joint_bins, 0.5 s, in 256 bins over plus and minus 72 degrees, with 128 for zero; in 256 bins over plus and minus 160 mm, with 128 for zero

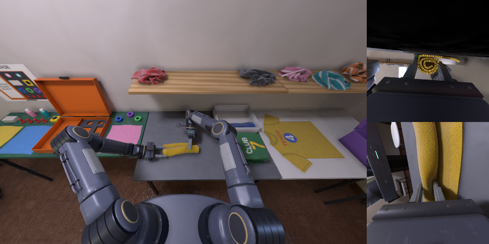R joints -2 90 22 36 -21 108 -64, 480 -40 40, -77 7 -64, 64 2 -77, 28. L joints 37 65 11 95 46 54 25, 450 129 28, 10 -93 -34, 99 11 0, 51. Torso joints 522. Base. Head 0 48. Camera 53 1 774, 67 0 -74, 0 -100 0

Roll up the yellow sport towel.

128 128 128 128 128 128 128 64 128 126 128 129 128 128 129 74 128 128 128 128 128 128
